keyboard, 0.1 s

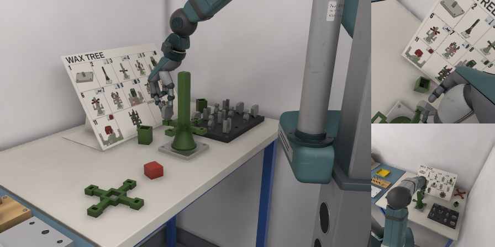R -58 287 973, 21 95 -24, -77 31 56, 10, tips 15 29 124, 15 65 125, 6 44 69. Base. Camera 1220, 0 34 94, 100 -1 0

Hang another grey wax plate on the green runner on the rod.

> d2 r3 w4
